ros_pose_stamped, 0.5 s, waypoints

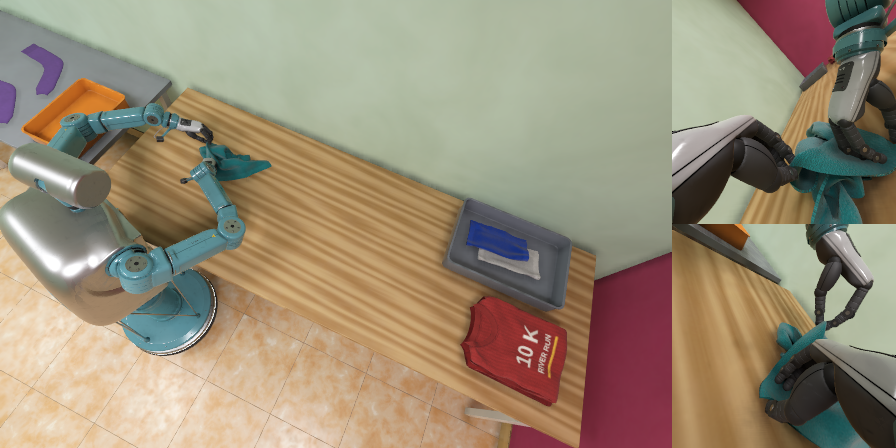R 539 74 17, 4 5 -100, 68 73 6, 25, tips 15 25 124, 21 65 126, 4 65 125. L 620 166 102, 29 -31 -91, -62 66 -42, 0, tips 15 -38 124, 23 -52 124, 5 -52 126. Base. Camera 200 -815 1296, 38 24 -90, 66 -75 8
right_pose: {position: {x: 0.5392, y: 0.0740, z: 0.0171}, orientation: {x: 0.364, y: 0.931, z: 0.029, w: 0.008}}
right_gripper: {position: 0.0254}
right_thumb: {thumb_x: 0.0148, thumb_y: 0.0246, thumb_z: 0.1244}
right_index: {index_x: 0.0215, index_y: 0.0648, index_z: 0.1257}
right_middle: {middle_x: 0.0040, middle_y: 0.0652, middle_z: 0.1253}
left_pose: {position: {x: 0.6204, y: 0.1664, z: 0.1020}, orientation: {x: -0.359, y: 0.908, z: -0.203, w: 0.078}}
left_gripper: {position: 0.0000}
left_thumb: {thumb_x: 0.0145, thumb_y: -0.0375, thumb_z: 0.1239}
left_index: {index_x: 0.0234, index_y: -0.0525, index_z: 0.1239}
left_middle: {middle_x: 0.0055, middle_y: -0.0516, middle_z: 0.1262}
base: {forward: 0.0000, left: 0.0000, turn_left: 0.000}

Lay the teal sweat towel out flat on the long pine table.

right_pose: {position: {x: 0.5445, y: 0.0789, z: 0.0162}, orientation: {x: 0.363, y: 0.930, z: 0.044, w: 0.016}}
right_gripper: {position: 0.0061}
right_thumb: {thumb_x: 0.0149, thumb_y: 0.0338, thumb_z: 0.1245}
right_index: {index_x: 0.0215, index_y: 0.0524, index_z: 0.1249}
right_middle: {middle_x: 0.0041, middle_y: 0.0554, middle_z: 0.1252}
left_pose: {position: {x: 0.6206, y: 0.1663, z: 0.1022}, orientation: {x: -0.359, y: 0.908, z: -0.203, w: 0.078}}
left_thumb: {thumb_x: 0.0180, thumb_y: -0.0649, thumb_z: 0.1115}
left_index: {index_x: 0.0201, index_y: -0.0387, index_z: 0.1171}
left_middle: {middle_x: 0.0051, middle_y: -0.0403, middle_z: 0.1202}
base: {forward: -0.0001, left: 0.0001, turn_left: 0.000}
